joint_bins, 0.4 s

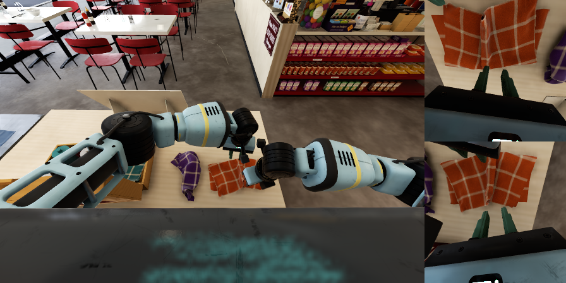R joints 68 44 -83 129 50 -87 66, 345 -148 100, 21 6 -98, 29 -96 1, 28. L joints 85 -7 -98 64 -105 77 64, 460 -98 79, 7 -1 -100, 17 99 1, 28. Torso joints 504. Base. Head 0 52. Camera 107 0 623, 62 0 -78, 0 -100 0

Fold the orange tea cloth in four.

137 147 126 125 155 142 56 64 134 151 126 168 133 132 92 64 128 128 128 128 128 128
